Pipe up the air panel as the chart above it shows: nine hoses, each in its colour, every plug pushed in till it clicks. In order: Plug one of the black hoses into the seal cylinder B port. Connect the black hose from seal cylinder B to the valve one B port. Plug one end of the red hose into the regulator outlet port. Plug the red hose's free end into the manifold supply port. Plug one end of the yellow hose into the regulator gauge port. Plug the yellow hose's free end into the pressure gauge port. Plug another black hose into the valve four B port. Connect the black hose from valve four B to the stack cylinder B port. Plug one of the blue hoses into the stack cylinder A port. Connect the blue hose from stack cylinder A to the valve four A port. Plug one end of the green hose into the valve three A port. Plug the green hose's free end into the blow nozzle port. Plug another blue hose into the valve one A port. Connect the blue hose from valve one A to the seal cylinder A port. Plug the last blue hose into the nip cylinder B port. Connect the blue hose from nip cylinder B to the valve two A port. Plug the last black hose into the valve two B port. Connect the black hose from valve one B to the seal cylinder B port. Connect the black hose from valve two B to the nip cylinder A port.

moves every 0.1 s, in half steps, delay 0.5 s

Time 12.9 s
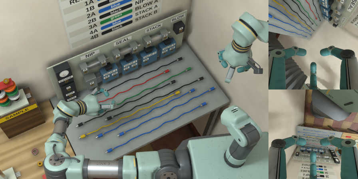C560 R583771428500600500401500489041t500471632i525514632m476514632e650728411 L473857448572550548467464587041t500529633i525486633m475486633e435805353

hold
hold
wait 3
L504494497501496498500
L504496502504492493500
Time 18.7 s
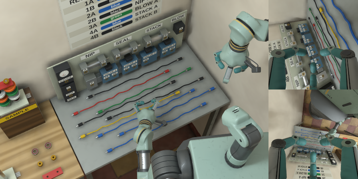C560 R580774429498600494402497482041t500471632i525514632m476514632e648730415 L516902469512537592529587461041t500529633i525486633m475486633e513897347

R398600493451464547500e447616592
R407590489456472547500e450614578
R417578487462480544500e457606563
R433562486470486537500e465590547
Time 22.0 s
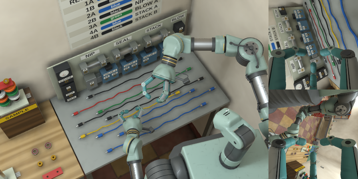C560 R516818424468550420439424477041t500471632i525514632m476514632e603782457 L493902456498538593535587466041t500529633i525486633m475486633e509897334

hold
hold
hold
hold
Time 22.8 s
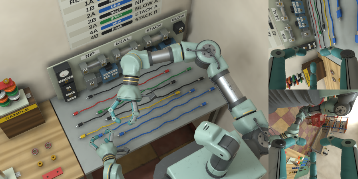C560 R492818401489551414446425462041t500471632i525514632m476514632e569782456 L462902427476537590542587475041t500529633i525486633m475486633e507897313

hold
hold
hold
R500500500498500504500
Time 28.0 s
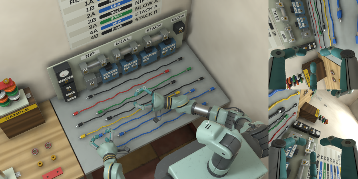C560 R498898470400495506505400506041t500471632i525514632m476514632e615880433 L462902427476538589542587475041t500529633i525486633m475486633e507897313

R585494548472556498500
R600508538469552492500e514540405
R613520525466546487500e514538399
R620530509465538483500e514534396
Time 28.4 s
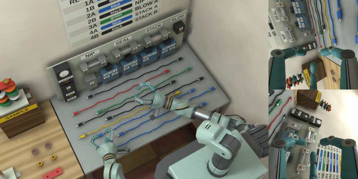C560 R500891477404490527513401509041t500471632i525514632m476514632e616884426 L462902427476538589542587475041t500529633i525486633m475486633e507897313

R621536492465530480500e517526399
R618538479466522479500e516520405
R612536468469516479500e516514410
R602532463475510479500e514510420
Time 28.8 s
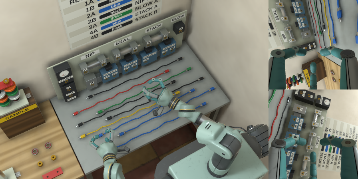C560 R514890487419498559517403520041t500471632i525514632m476514632e619891413 L462902427476537589542587475041t500529633i525486633m475486633e507897313

R589526459480506483500e513506429
R573520462484502485500e511504441
R555514466488500489500e507502455
R539508475491500492500e504502471
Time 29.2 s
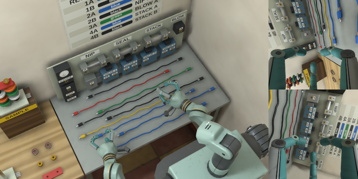C560 R534896486431519569511407536041t500471632i525514632m476514632e622895397 L462902427476537589542587475041t500529633i525486633m475486633e507897313

Re501500483
hold
R503498497
hold
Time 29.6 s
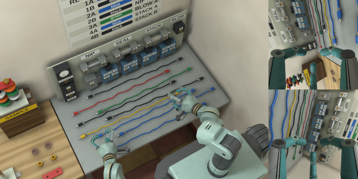C560 R548901480435534568503412547041t500471632i525514632m476514632e625897384 L462902427476537589542587475041t500529633i525486633m475486633e507897313

hold
hold
hold
hold
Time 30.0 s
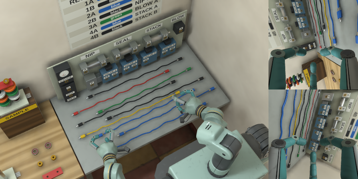C560 R551902478436537567501413549041t500471632i525514632m476514632e626897380 L462902427476537589542587475041t500529633i525486633m475486633e507897313

hold
R502498499
hold
hold
E497500
E480502
E453505
E428507
E420508
E437506
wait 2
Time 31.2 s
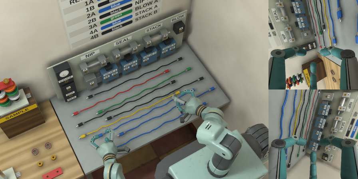C560 R552902478436537567501413549041t500471632i525514632m476514632e626897380 L462902427476537589542587475041t500529633i525486633m475486633e507897313

hold
hold
hold
hold
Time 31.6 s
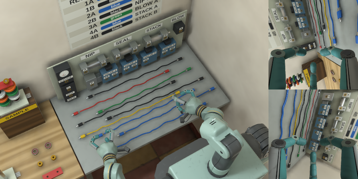C560 R552903478436538567501413549041t500471632i525514632m476514632e626897380 L462902427476538589542587475041t500529633i525486633m475486633e507897313

hold
E500512
E500537
E500565
E500579
E500570
hold
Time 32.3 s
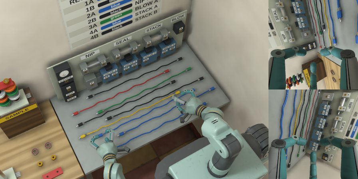C560 R552902478436538567501413549041t500471632i525514632m476514632e626897380 L462902427476537589542587475041t500529633i525486633m475486633e507897313

hold
hold
hold
hold
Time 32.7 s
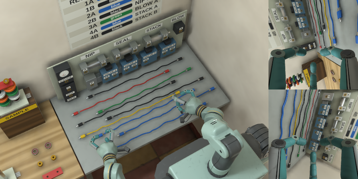C560 R552902478436538567501413549041t500471632i525514632m476514632e626897380 L462902427476537589542587475041t500529633i525486633m475486633e507897313

hold
hold
B502499499
B510496496
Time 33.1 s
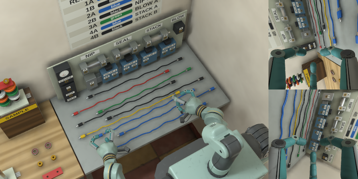C560 R552902478436537567501413549041t500471632i525514632m476514632e626897380 L462902427476537589542587475041t500529633i525486633m475486633e507897313

B523492490
B536488485
B546484480
B553481477
R501502507 B557480476
B556480476
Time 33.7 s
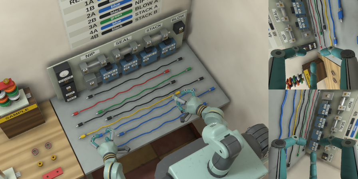C560 R552902479437537568501413549041t500471632i525514632m476514632e626897381 L462902429476537590542587475041t500529633i525486633m475486633e507897315

B550482478
B542485481
B532489486
B520493492
